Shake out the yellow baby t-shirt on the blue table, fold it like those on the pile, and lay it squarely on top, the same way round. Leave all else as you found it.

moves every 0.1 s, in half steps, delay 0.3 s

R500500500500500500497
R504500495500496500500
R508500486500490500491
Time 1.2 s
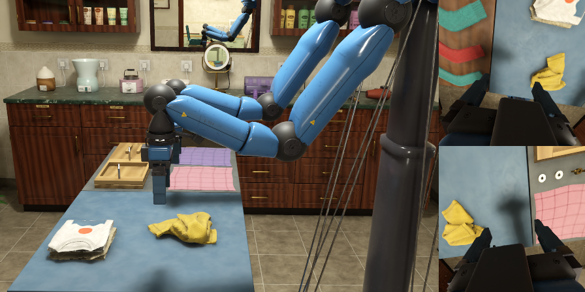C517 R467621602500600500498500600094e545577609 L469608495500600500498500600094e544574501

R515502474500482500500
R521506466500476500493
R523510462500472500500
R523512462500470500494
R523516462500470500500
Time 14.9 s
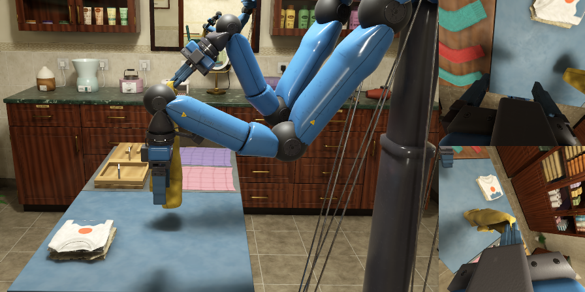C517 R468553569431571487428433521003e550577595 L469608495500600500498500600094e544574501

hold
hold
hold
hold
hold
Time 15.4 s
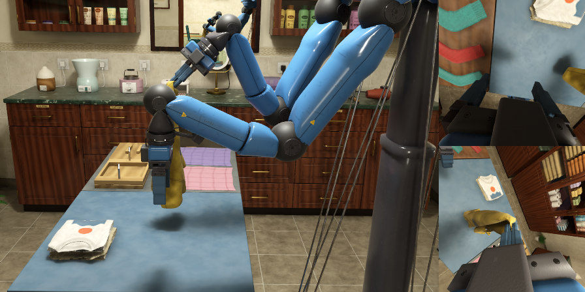C517 R468553569431571487428433521003e550577595 L469608495500600500498500600094e544574501

hold
hold
hold
hold
hold
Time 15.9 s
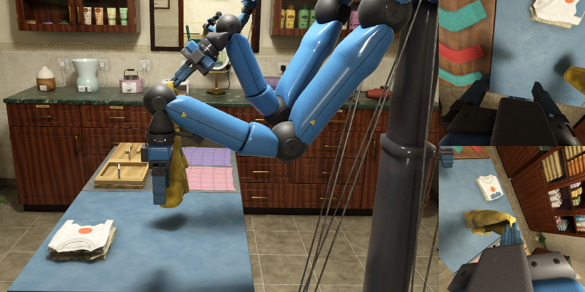C517 R468553569431571487428433521003e550577595 L469608495500600500498500600094e544574501

hold
hold
hold
hold
hold
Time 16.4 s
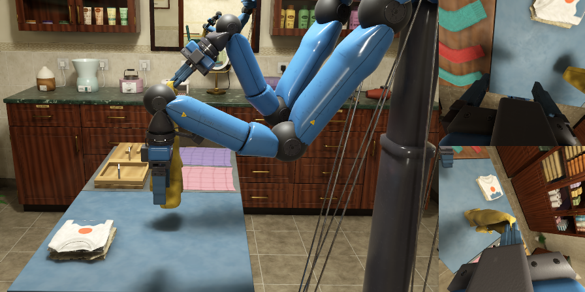C517 R468553569431571487428433521003e550577595 L469608495500600500498500600094e544574501

hold
hold
hold
hold
hold
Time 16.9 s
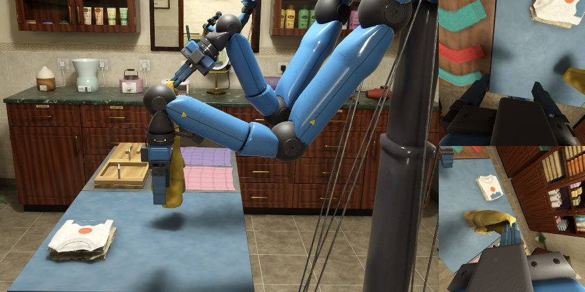C517 R468553569431571487428433521003e550577595 L469608495500600500498500600094e544574501

hold
hold
hold
hold
hold
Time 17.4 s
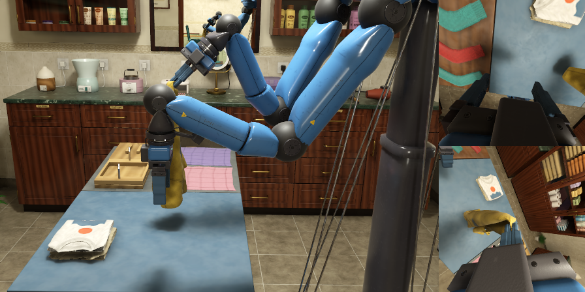C517 R468553569431571487428433521003e550577595 L469608495500600500498500600094e544574501

hold
hold
hold
hold
hold
hold
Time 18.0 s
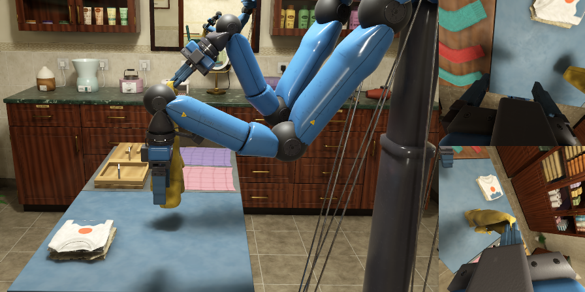C517 R468553569431571487428433521003e550577595 L469608495500600500498500600094e544574501

hold
hold
hold
hold
hold
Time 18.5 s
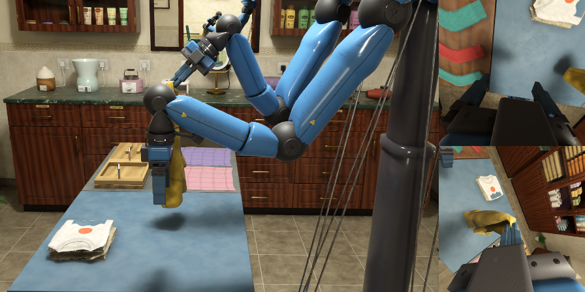C517 R468553569431571487428433521003e550577595 L469608495500600500498500600094e544574501

hold
hold
hold
hold
hold
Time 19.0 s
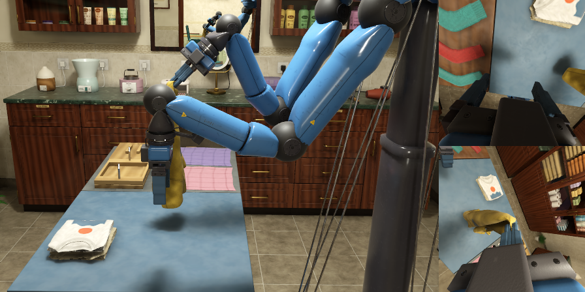C517 R468553569431571487428433521003e550577595 L469608495500600500498500600094e544574501

hold
hold
hold
hold
hold
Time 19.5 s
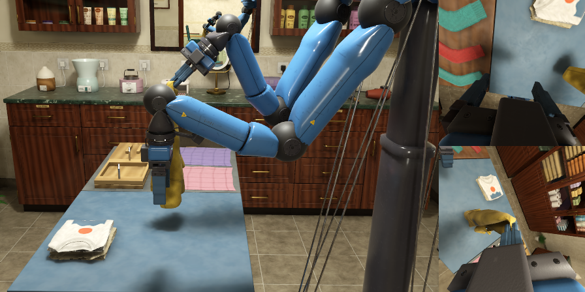C517 R468553569431571487428433521003e550577595 L469608495500600500498500600094e544574501

hold
hold
hold
hold
hold
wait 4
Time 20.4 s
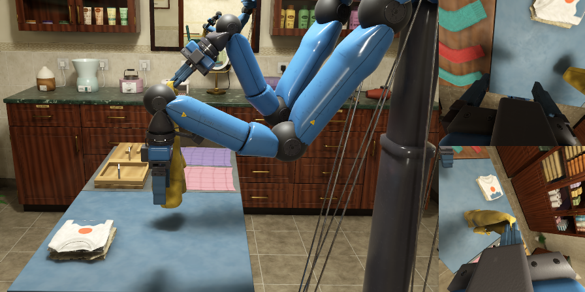C517 R468553569431571487428433521003e550577595 L469608495500600500498500600094e544574501

hold
R503500482
R504500462499498498500
R505502445498498497500
R508506434498498497500
R509510431498498497500
R509512435498500497500
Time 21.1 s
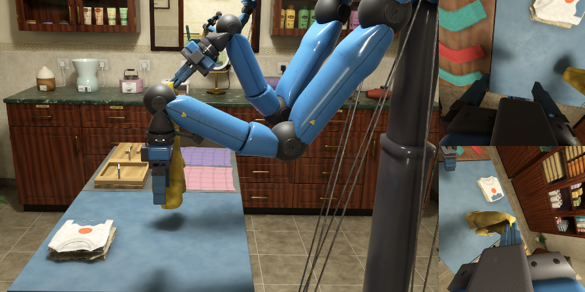C517 R468553564431571486428434521003e550576592 L469608495500600500498500600094e544574501

R509514443497498495500
R509516450499498494500
R507520458499498494500
R508522467498498497500
R508522476497498495500
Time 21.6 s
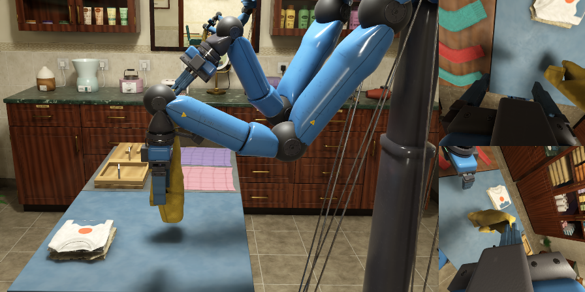C517 R470556546435574483424438521003e551574584 L469608495500600500498500600094e544574501

R508526483499500494500
R510538489501502490500
R510550494501502487500
R510558496501502487500
R508560497501502487500
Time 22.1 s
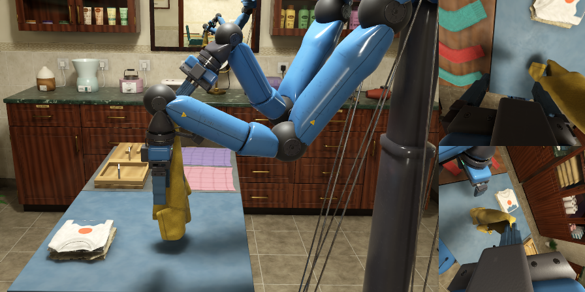C517 R472564539439577482421443521003e553575583 L469608495500600500498500600094e544574501

R510552501501504487500
R509544506501504487500
R506536517501504487500
R506532529501506490500
R507530541501506490500
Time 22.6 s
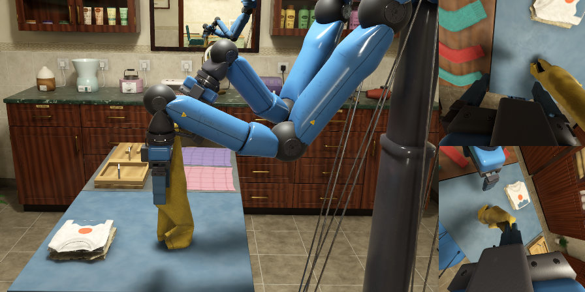C517 R475579538449585485415452523003e556577586 L469608495500600500498500600094e544574501

R507530550503506489500
R506526555503508489500
R506526558501508490500
R505526561501506490500
R505526561503506489500
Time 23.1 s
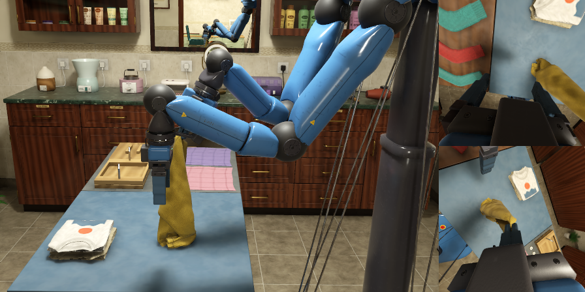C517 R476588548457590489412461527003e558580591 L469608495500600500498500600094e544574501

R506526555503508489500
R507526552501508490500
R506528548500510488500
R505528546498514489500
R507528545498514489500
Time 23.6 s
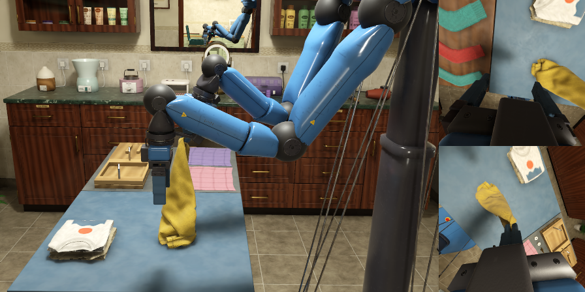C517 R478595564465593493411469533003e560582598 L469608495500600500498500600094e544574501

R508528547498514489500
R508528547498514489500
R508528547498514489500
R507528545499514491500
R506528543499514491500
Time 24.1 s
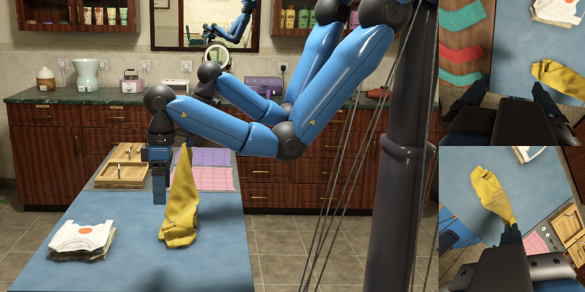C517 R479603577474596495413479544003e562584603 L469608495500600500498500600094e544574501

R506522536499512491500
R504514526499508494500
R501506513501504497500
hold
hold
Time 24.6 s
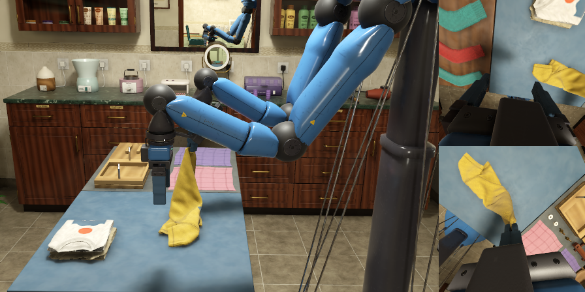C517 R481610588482598496417487555003e563585607 L469608495500600500498500600094e544574501

hold
hold
hold
hold
hold
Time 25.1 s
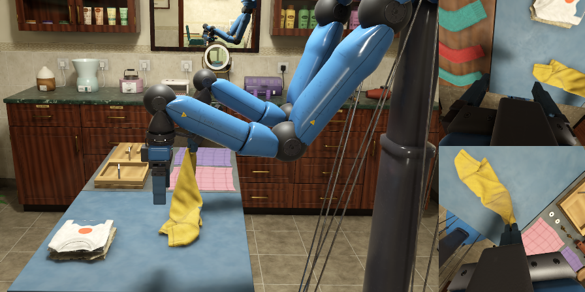C517 R481611589483598497418487555003e563585607 L469608495500600500498500600094e544574501

R503506501497506499500
R507514500494512499500
R513522501492518498500
R517528504491522496500
R518530506491524496500
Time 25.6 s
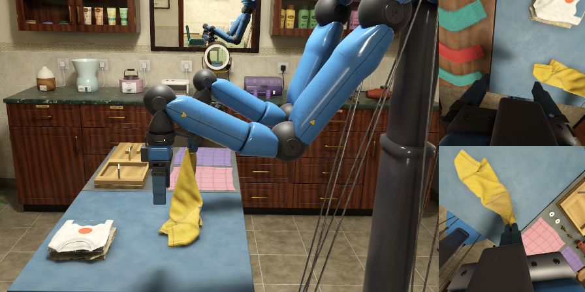C517 R481611590483598496419488558003e564585607 L469608495500600500498500600094e544574501

R519530504491524496500
R522528505491524496500
R525528506491526496500
R528530506491526496500
R530530507493524497500
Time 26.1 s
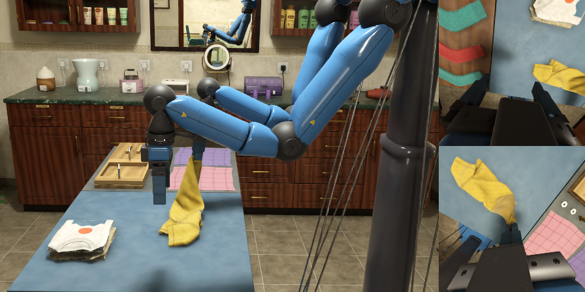C517 R486619591485598491433496574003e570587609 L469608495500600500498500600094e544574501

R533528508493524497500
R533526508491524496500
R533526508491524496500
R535526507491524496500
R534524505490524495500
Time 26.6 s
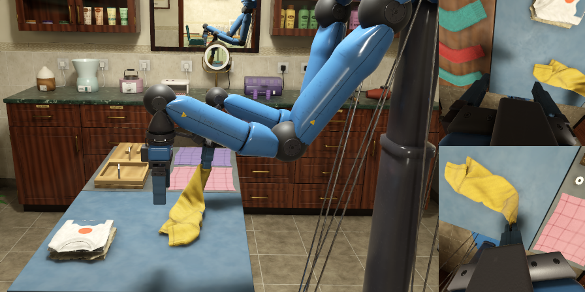C517 R494627592485598487452504588003e581589612 L469608495500600500498500600094e544574501

R534522505491524494500
R534522505491524494500
R535520507491524494500
R535518507491524494500
R534518505491524494500
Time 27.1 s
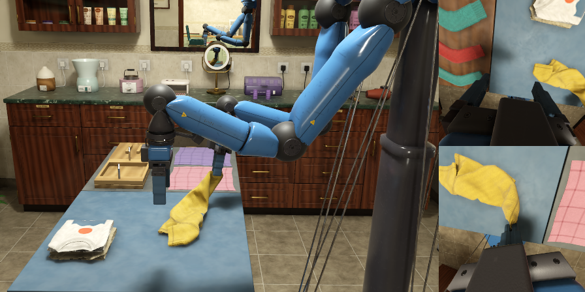C517 R503634594486597482474514596003e591590613 L469608495500600500498500600094e544574501

R528516504494520494500
R520510502496514498500
R510504501497506499500
R503500501
hold
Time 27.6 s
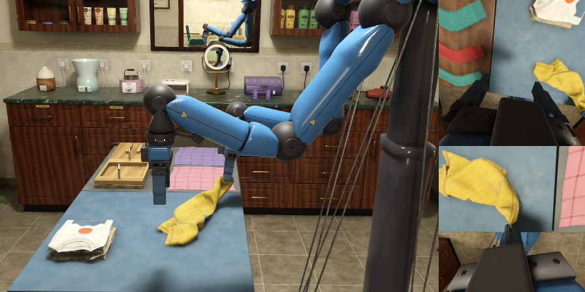C517 R512639595487597478495522597003e599589614 L469608495500600500498500600094e544574501

hold
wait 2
L500500500
R500498500e498508501 L500506500e500508500
Re497518499 L500516500e500518500
R500498500e497526499 L500524500e500526500
